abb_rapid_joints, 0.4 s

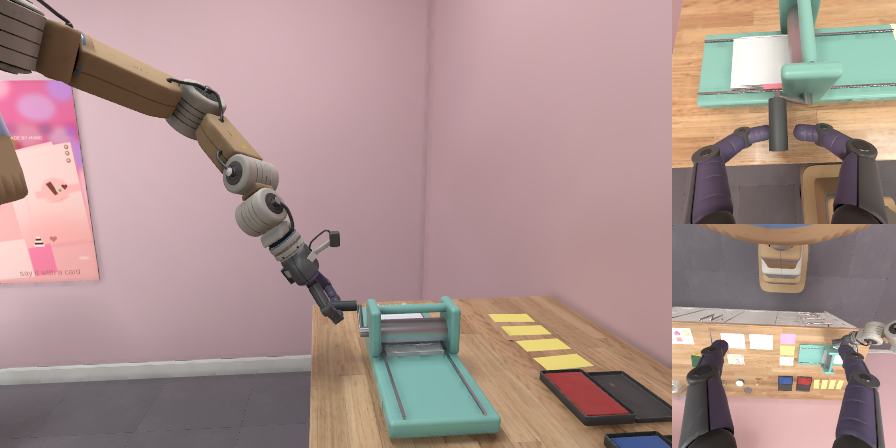R joints 158 -18 -113 72 -63 75 95, 283 27 542, 0 0 -100, 0 100 0, 126, tips 0 -74 146, 0 74 147. L joints 69 50 -112 92 -19 -34 -155, 485 351 84, 57 0 -82, -1 -100 -1, 22, tips 0 18 129, 0 -20 131. Torso joints 744. Camera 448 -283 376, 5 98 -19, 100 -5 -2
T_ROB_R: MoveAbsJ [157.9,-18.1,-113.5,71.8,-63.3,74.9,94.6], vmax, fine, tool0;
T_ROB_R: g_MoveTo 126.1;
T_ROB_R: Set_thumb [0.0,-74.4,146.1];
T_ROB_R: Set_index [0.0,73.6,146.7];
T_ROB_L: MoveAbsJ [68.7,49.8,-112.0,91.7,-19.4,-34.3,-154.8], vmax, fine, tool0;
T_ROB_L: g_MoveTo 21.6;
T_ROB_L: Set_thumb [0.0,18.1,129.4];
T_ROB_L: Set_index [0.0,-20.0,131.1];
Set_torso [743.9];

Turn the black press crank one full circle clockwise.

T_ROB_L: MoveAbsJ [70.9,47.5,-109.4,96.4,-27.2,-39.0,-148.8], vmax, fine, tool0;
T_ROB_L: g_MoveTo 21.1;
T_ROB_L: Set_thumb [0.0,18.6,129.7];
T_ROB_L: Set_index [0.0,-18.6,130.3];
